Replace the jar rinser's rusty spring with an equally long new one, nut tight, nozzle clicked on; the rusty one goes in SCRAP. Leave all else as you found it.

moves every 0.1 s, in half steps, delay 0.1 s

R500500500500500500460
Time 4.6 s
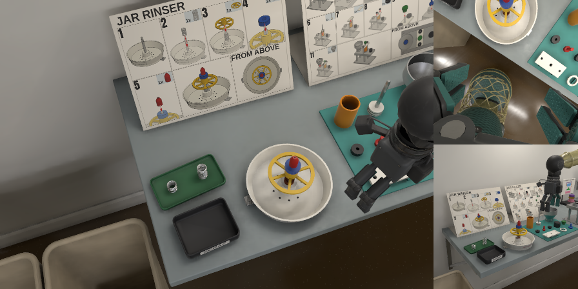C559 R562680335500600500582500557112e680604347

R489504508500500500460
R471508521500502500460
R448516538500504500470
R430524556500504500500e430512522
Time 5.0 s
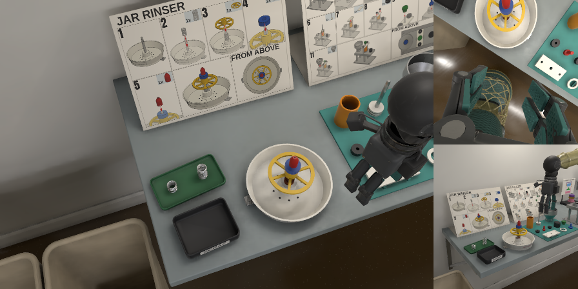C559 R557681338500600499583500556066e677604347

R419526564502506501500e421518526
R415528568502506501500e415518524
R416526566502506501500e416520519
R418526566502506501500e418524518
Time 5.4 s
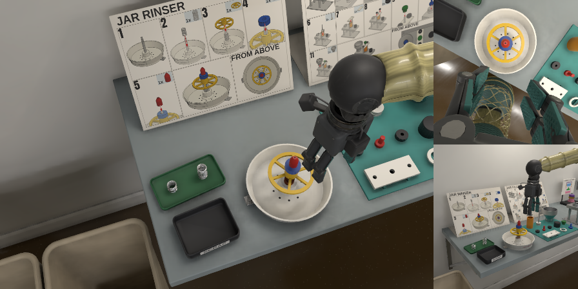C559 R539687352501600499585500553064e659607352

R429524558502504501500e429524515
R446518542502504501500e447518511
R469510525
R488502510
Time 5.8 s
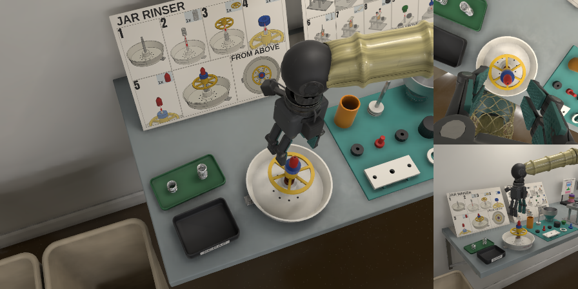C559 R525692363501600500587499550064e643612355

hold
hold
R501502498502500501472
R508514493
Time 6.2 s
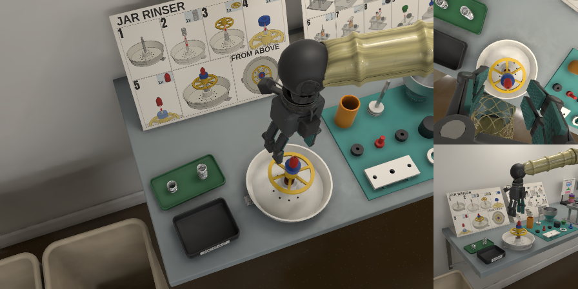C559 R524692363500600500587500550064e642613355

R517528489
R519542490
R516552490e508514515
R507550495
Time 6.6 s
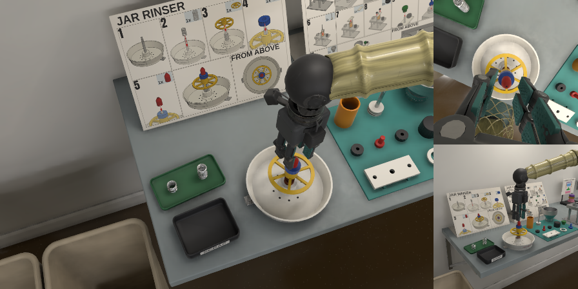C559 R528699362500600501587499550036e644612356

R501540498
R499522497
hold
hold
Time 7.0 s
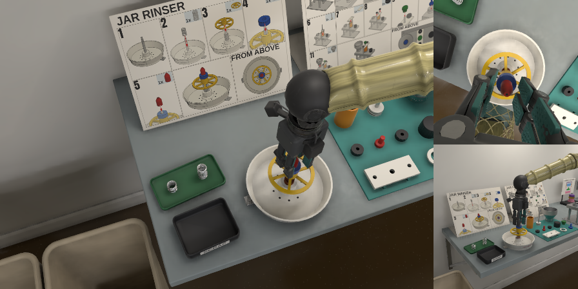C559 R528707361500600501587499550036e643615358

hold
R500498500500500500464
hold
hold
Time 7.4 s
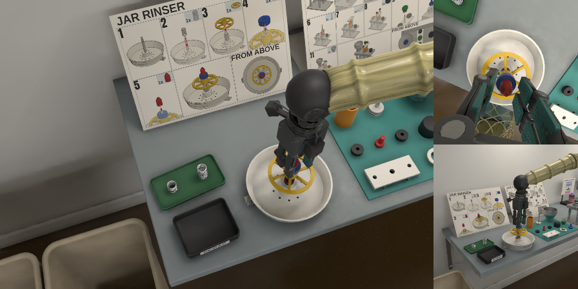C559 R528706361500600501587499550032e644615358

hold
hold
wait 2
R499492497
R499484497
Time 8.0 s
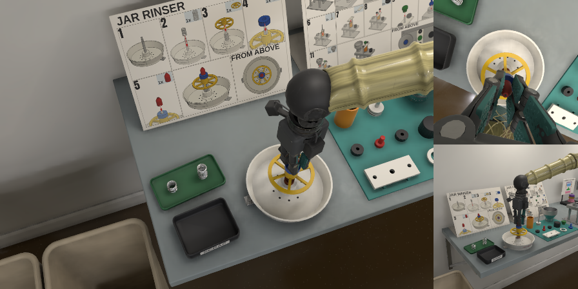C559 R528706361500600501587500550015e644615358

R499474497
R499468497
R496466503500510500500
R487474511500520500500e493494492
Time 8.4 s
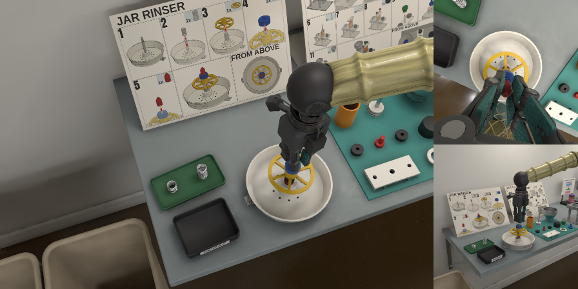C559 R528701361500600501587500549015e644613357

R471492525500528500500
R456512540500532500500
R445526550500534500500
R443532554500534500500e436526505
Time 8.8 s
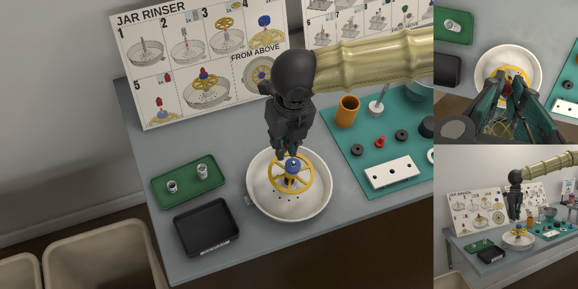C559 R521701368501600500596499529015e638613355

R443532554502534501500e435530507
R443534554502534501500e436530502
R445536550502536501500e436532501
R449540546502536501500e441532501
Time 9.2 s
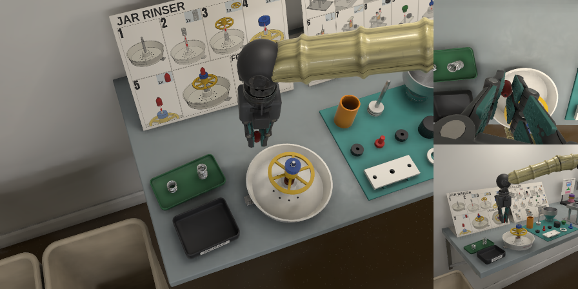C559 R508708380501600499600499502015e623620355

R460548538502534501500e448530500
R469556529502534501500e457528500
R479562518502532501500e470524502
R490564511502528501500e478520504
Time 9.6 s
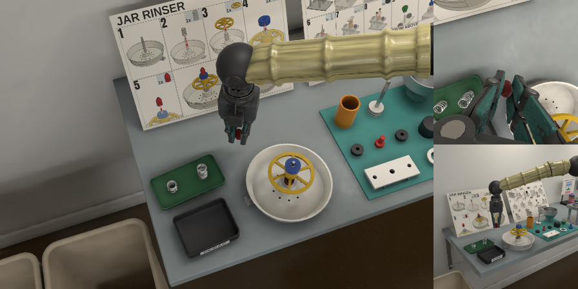C559 R499719387501600499597499475015e610627356

R498562504502516501500e487518507
R500558500
R500552500
R499546497
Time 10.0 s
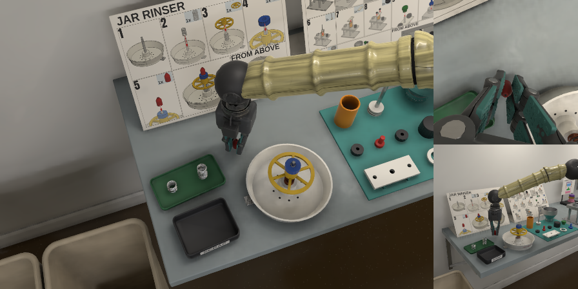C559 R498733388501600500594499466015e606632357

R501526498
hold
hold
R500500500
hold
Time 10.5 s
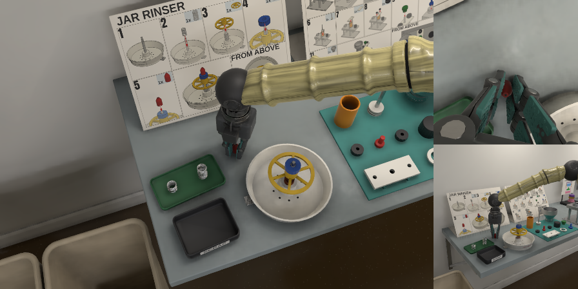C559 R498737388501600500594499466015e605634358

hold
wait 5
R500500500500500500521
hold
hold
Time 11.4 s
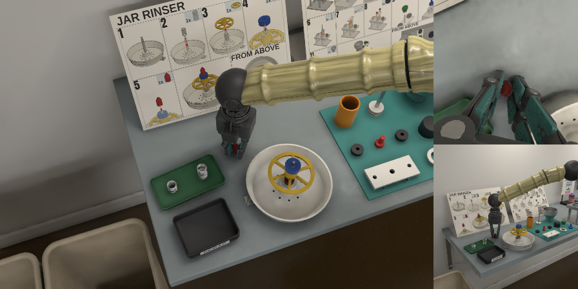C559 R498737388501600500594499466027e605634357

hold
R500496500
R500488500
R501476498
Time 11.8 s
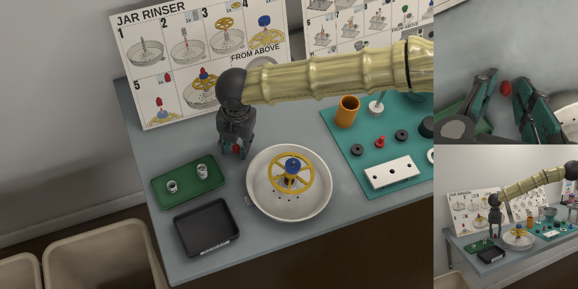C559 R498736388501600500594499466036e605634357

R501454498
R501434498500504500514
R506416492500514500500e521462482
R516406482500524500500e531452475
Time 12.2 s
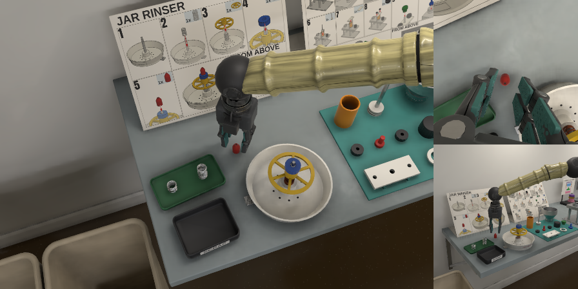C559 R499725388501600500593500463044e607629355

R535412468500528500500
R550428452500528500500
R562444442500528500500
R570458435498526499500e567434463
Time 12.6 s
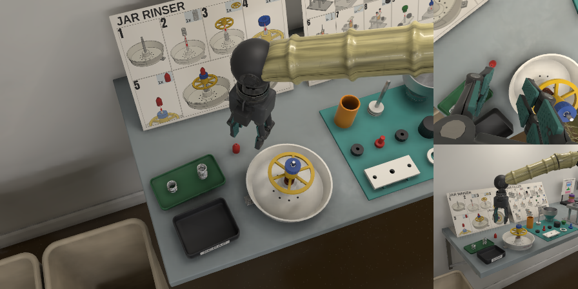C559 R507707379500600501583500445050e616616348

R574466432498524499500e571440463
R572474436498524499500e565446457
R562496442498526499500e547458461
R546522454498526499500e528472472
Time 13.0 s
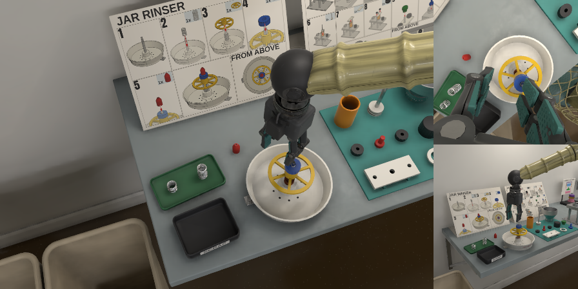C559 R524701366500600501571501430050e631601339

R525548477e504492493
R508556493e486510509
R500538500
hold
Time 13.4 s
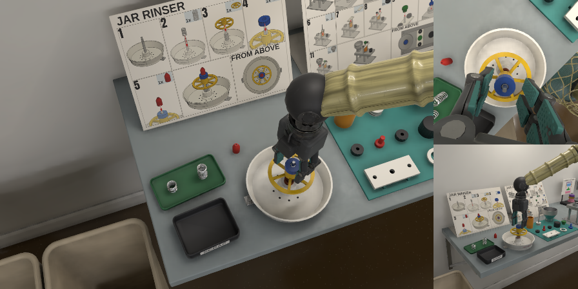C559 R528710361500600500564500424050e633599336

hold
hold
R498500499500502500476
hold
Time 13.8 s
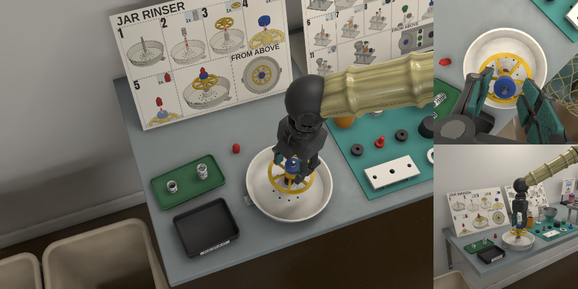C559 R529711361500600500564500424050e633599336

hold
hold
hold
hold
R502502496500496500493
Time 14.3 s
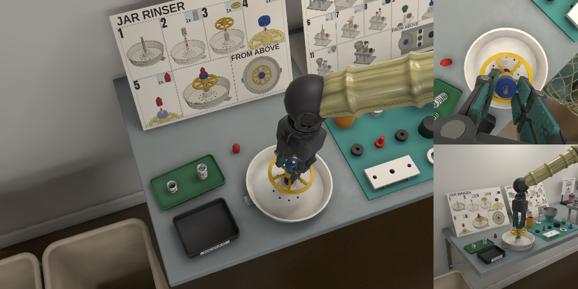C559 R528710361500600500564500423031e633599336

R501502498500484500504
R501502498499468497500
R501502498499448497500e518522539
R502502496498428499500
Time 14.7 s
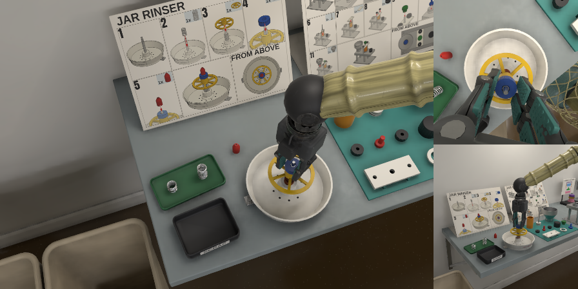C559 R528710361501600501576500436031e634600338

R501502498498410499500e529542560
R501502498498398499500
R501502498498392499500e529552565
R501502498498392499500
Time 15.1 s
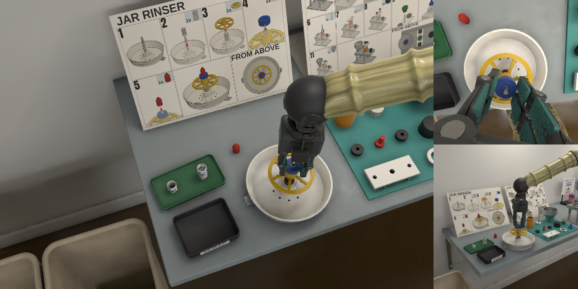C559 R528710361500600501600500500031e639608349

R501502498498392499500e521554559
R499502497499392497500
R499502497499390497500e514556550
R499502497498390499500
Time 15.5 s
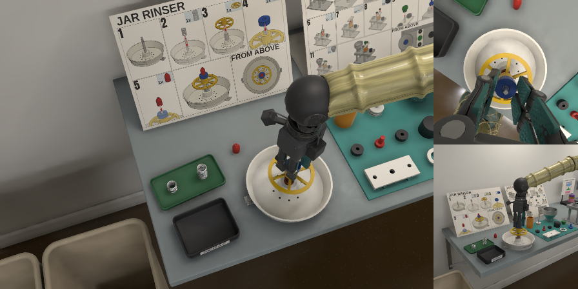C559 R528710361500600501567499574031e644618361

R501502498498392499500e512552542
R501502498498392499500
R499502497498390499500e507550535
R499502497500392500500e507552535
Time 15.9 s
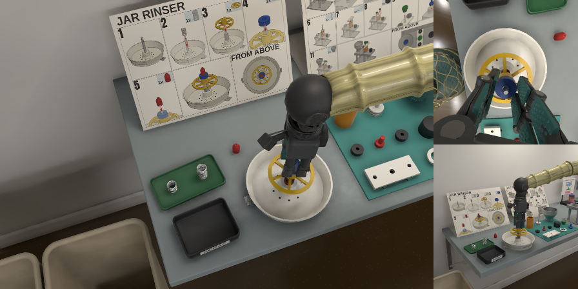C559 R528710361500600501491499600031e646629370

R499502497500392500500
R499502497500392500500e504546527
R499502497500394500500
R499502497498394499500e501544523
